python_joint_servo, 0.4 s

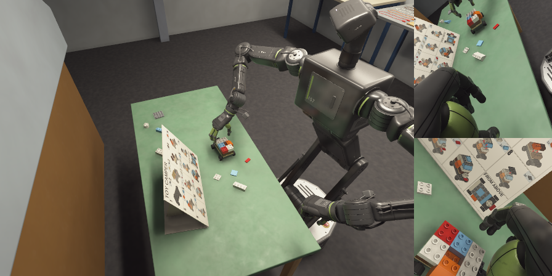R joints 59 75 -92 125 26 -52 73, 403 -296 854, 0 -1 -100, 100 2 0, 75, tips 15 2 124, 23 91 125, 7 91 125, -10 40 63, -22 40 57. L joints 81 80 -95 109 119 -59 -68, 369 302 941, -1 -1 -100, -12 99 -1, 25, tips 16 -19 124, 15 -74 125, 6 -44 74, -10 -40 66, -22 -39 59. Torso joints 457. Base. Camera 869 539 1773, -30 -65 -69, -89 46 -5
right.servo_j([1.034, 1.311, -1.604, 2.175, 0.460, -0.909, 1.268])
right.gripper.move(0.075)
right.move_thumb(0.015, 0.002, 0.124)
right.move_index(0.023, 0.091, 0.125)
right.move_middle(0.007, 0.091, 0.125)
right.move_ring(-0.010, 0.040, 0.063)
right.move_little(-0.022, 0.040, 0.057)
left.servo_j([1.415, 1.403, -1.658, 1.894, 2.083, -1.027, -1.180])
left.gripper.move(0.025)
left.move_thumb(0.016, -0.019, 0.124)
left.move_index(0.015, -0.074, 0.125)
left.move_middle(0.006, -0.044, 0.074)
left.move_ring(-0.010, -0.040, 0.066)
left.move_little(-0.022, -0.039, 0.059)
torso.move(0.457)
base.move(0.000, 0.000, 0.000)

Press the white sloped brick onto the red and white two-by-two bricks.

right.servo_j([1.170, 1.209, -1.667, 2.093, 0.802, -0.685, 0.647])
right.move_thumb(0.015, 0.001, 0.124)
right.move_index(0.023, 0.092, 0.125)
right.move_middle(0.007, 0.092, 0.125)
right.move_ring(-0.010, 0.040, 0.066)
right.move_little(-0.022, 0.039, 0.059)
left.servo_j([1.416, 1.403, -1.657, 1.893, 2.083, -1.028, -1.180])
left.move_index(0.015, -0.073, 0.125)
left.move_little(-0.021, -0.039, 0.059)
